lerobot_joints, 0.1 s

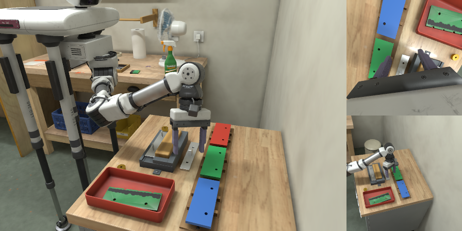R joints 64 85 -59 75 -122 116 54, 760 -369 96, 5 -27 -96, -84 -54 11, 71. Torso joints 551. Base. Camera 923 -956 522, -30 84 -46, 94 33 -2
{"j1.pos": 63.6, "j2.pos": 84.9, "j3.pos": -58.8, "j4.pos": 74.9, "j5.pos": -122.4, "j6.pos": 116.2, "j7.pos": 54.4, "grip.pos": 65, "t1.pos": 551.0, "forward.pos": 0.0, "left.pos": 0.0, "turn_left.pos": 0.0}

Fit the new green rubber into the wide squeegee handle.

{"j1.pos": 56.1, "j2.pos": 85.7, "j3.pos": -55.8, "j4.pos": 64.1, "j5.pos": -119.1, "j6.pos": 116.2, "j7.pos": 70.4, "grip.pos": 73, "t1.pos": 551.0, "forward.pos": 0.0, "left.pos": 0.0, "turn_left.pos": 0.0}
